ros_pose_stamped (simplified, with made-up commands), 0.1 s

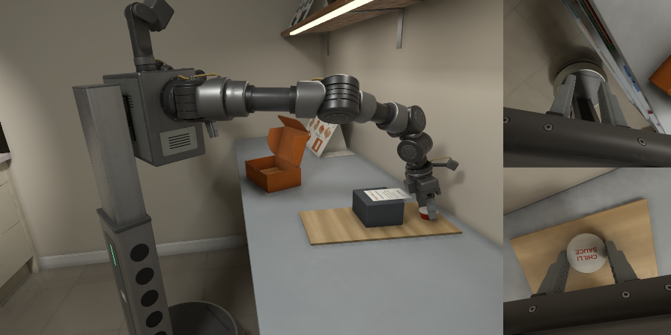R 565 -693 31, 19 -17 -97, -66 -75 0, 50. L 458 300 162, 6 -21 -97, 9 -97 22, 32. Base. Camera -358 -1041 490, 58 75 -31, 77 -63 -8
right_pose: {position: {x: 0.5649, y: -0.6928, z: 0.0310}, orientation: {x: 0.928, y: -0.348, z: 0.122, w: 0.047}}
right_gripper: {position: 0.0497}
left_pose: {position: {x: 0.4579, y: 0.3003, z: 0.1619}, orientation: {x: 0.993, y: 0.049, z: 0.024, w: 0.109}}
left_gripper: {position: 0.0322}
base: {forward: 0.0000, left: 0.0000, turn_left: 0.000}

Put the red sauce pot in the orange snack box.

right_pose: {position: {x: 0.5651, y: -0.6930, z: 0.0547}, orientation: {x: 0.928, y: -0.348, z: 0.122, w: 0.046}}
right_gripper: {position: 0.0485}
base: {forward: -0.0001, left: 0.0000, turn_left: 0.000}
